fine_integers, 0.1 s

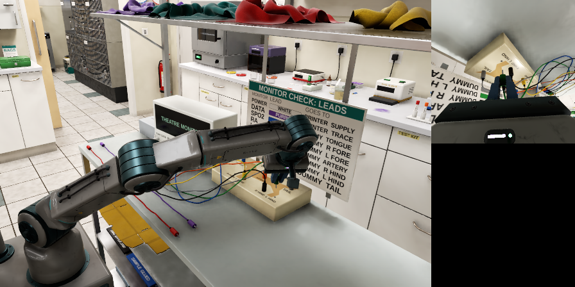R 615 -305 980, 30 46 -84, -83 55 0, 12. Base. Camera -20 -827 1437, 56 72 -40, 79 -61 1
61459,-30532,98025,-12345,22987,3712,1163,0,0,0

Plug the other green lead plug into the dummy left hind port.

61812,-30360,96504,-10968,22025,4240,0,2,0,4
